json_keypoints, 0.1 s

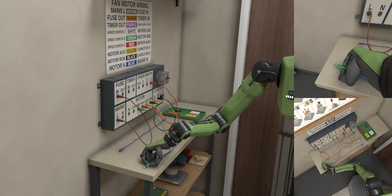R 548 -435 1, 47 13 -87, 28 -96 0, 3, tips 18 34 106, 19 59 107, 6 45 64, -10 43 56. Base. Camera 1390 485 647, -64 -72 -25, -75 66 2
{"arm": {"points": [491.4, -450.9, 105.6, 544.9, -423.6, 1.0, 551.3, -445.9, 1.1], "thumb": [17.8, 33.6, 106.3], "index": [18.8, 58.7, 106.9], "middle": [6.4, 45.0, 64.2], "ring": [-10.1, 42.8, 56.5]}, "base": [0.0, 0.0, 0.000]}

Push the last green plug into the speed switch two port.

{"arm": {"points": [491.4, -450.7, 105.5, 544.3, -421.4, 0.9, 552.0, -448.1, 1.1], "thumb": [17.8, 30.8, 106.9], "index": [18.9, 61.4, 107.1], "middle": [6.4, 44.5, 65.8], "ring": [-10.1, 42.3, 58.0]}}
